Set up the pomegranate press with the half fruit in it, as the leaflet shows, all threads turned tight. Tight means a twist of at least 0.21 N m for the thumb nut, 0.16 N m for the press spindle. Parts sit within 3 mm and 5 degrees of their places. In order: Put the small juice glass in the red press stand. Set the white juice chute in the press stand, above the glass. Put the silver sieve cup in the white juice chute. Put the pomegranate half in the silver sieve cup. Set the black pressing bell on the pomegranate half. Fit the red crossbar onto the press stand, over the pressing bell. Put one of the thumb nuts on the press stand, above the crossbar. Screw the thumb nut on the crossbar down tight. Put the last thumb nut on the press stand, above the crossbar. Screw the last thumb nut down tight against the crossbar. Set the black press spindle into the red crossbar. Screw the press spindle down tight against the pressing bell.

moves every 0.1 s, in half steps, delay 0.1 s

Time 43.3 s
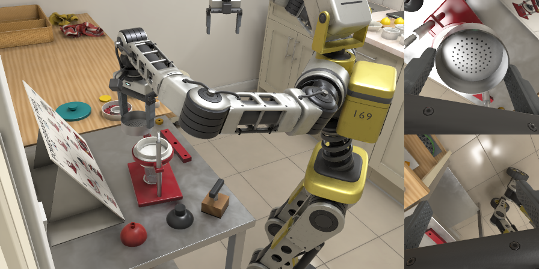C534 R524631624500600500598500517103e592599625 L467645478500600499420500560084e506600419

L540568522502510499500
L521558512
L508542503
L502522499
hold
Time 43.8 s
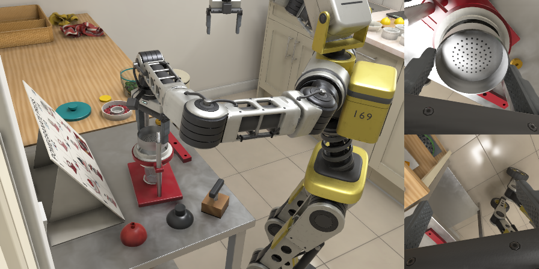C534 R524631624500600500598500517103e592600625 L473658481500600500423500563084e506605417

hold
hold
L498504501
L498510501
L500514500
L500518500
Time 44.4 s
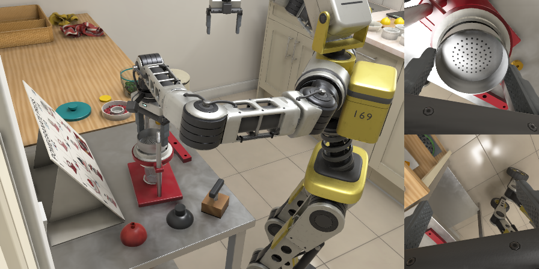C534 R524631624500600500598500517103e592600625 L472660481500600500423500563084e506606417

L500522500
L500522500
L500516500
L501512502
hold
